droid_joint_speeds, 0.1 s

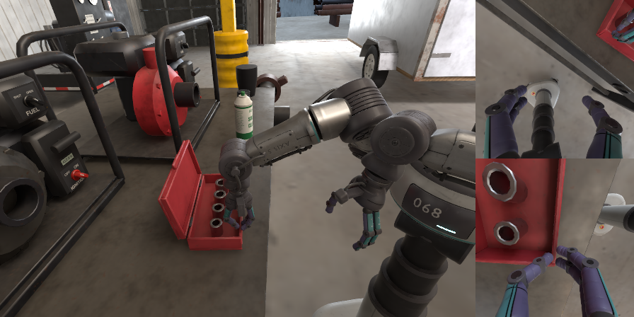R joints 133 -14 -37 85 -141 64 -9, 381 -258 56, 0 0 -100, -87 48 0, 3, tips 0 -8 95, 8 7 97, -8 5 96. L joints 125 2 87 86 116 80 -21, 296 -76 150, 17 -17 -97, -26 -96 12, 63, tips 0 38 96, 8 -37 97, -8 -37 97. Torso joints 289. Camera 596 53 473, -48 -69 -54, -80 60 -5

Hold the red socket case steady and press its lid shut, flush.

[0.05, 0.08, -0.18, -0.22, -0.09, 0.14, 0.07, 0.90, 0.000, -0.033, 0.001, 0.000, 0.029, 0.002, 0.000, 0.035, 0.002, -0.22, -0.02, -0.07, 0.11, -0.47, -0.55, -0.33, 0.34, 0.000, -0.010, 0.000, 0.000, 0.000, 0.000, 0.000, 0.000, 0.000, 0.000]
